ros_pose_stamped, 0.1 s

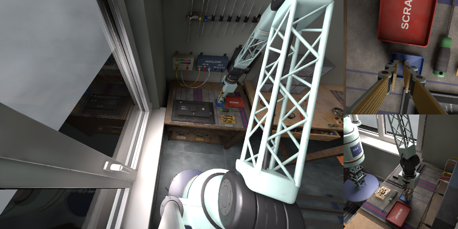R 793 -173 41, 0 0 -100, -100 -1 0, 15. Camera 49 217 882, 54 5 -84, 9 -100 0
pose: {position: {x: 0.7931, y: -0.1733, z: 0.0415}, orientation: {x: -0.709, y: 0.705, z: -0.001, w: 0.000}}
gripper: {position: 0.0149}

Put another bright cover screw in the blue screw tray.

pose: {position: {x: 0.7929, y: -0.1723, z: 0.0555}, orientation: {x: -0.709, y: 0.705, z: 0.002, w: 0.003}}
